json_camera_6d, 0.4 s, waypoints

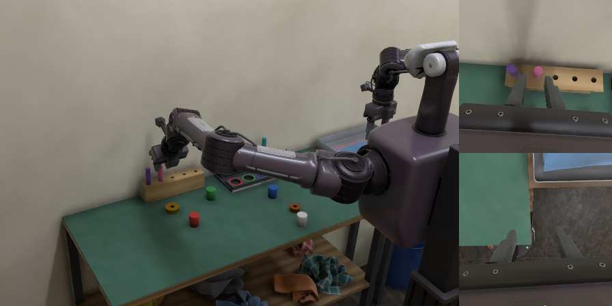R 505 -63 1892, -3 87 49, 82 -26 51, 60. L -218 42 1784, -32 47 82, 86 -22 46, 28. Base. Camera 1038, 4 -87 -49
{"right": {"position": [0.505, -0.063, 1.892], "rotation": [-0.575, -0.418, 0.703, 0.818, -0.259, 0.514], "gripper": 0.060}, "left": {"position": [-0.218, 0.042, 1.784], "rotation": [-0.398, -0.855, 0.332, 0.861, -0.223, 0.457], "gripper": 0.028}, "base": [0.000, 0.000, 0.000]}

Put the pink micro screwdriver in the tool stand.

{"right": {"position": [0.505, -0.063, 1.893], "rotation": [-0.575, -0.418, 0.703, 0.818, -0.257, 0.515], "gripper": 0.060}, "left": {"position": [-0.235, 0.065, 1.826], "rotation": [-0.398, -0.856, 0.331, 0.860, -0.222, 0.460], "gripper": 0.028}, "base": [0.000, 0.000, 0.000]}
